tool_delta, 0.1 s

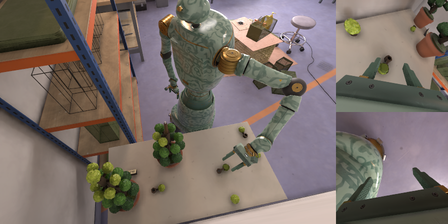R -5 1374 1135, 1 100 -1, -64 1 77, 110. L 286 936 274, -72 62 -32, -61 -34 71, 62. Base. Camera 1715, -4 83 55, 100 5 0

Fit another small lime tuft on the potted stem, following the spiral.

R500500500 L500500500500500446500 B500500500
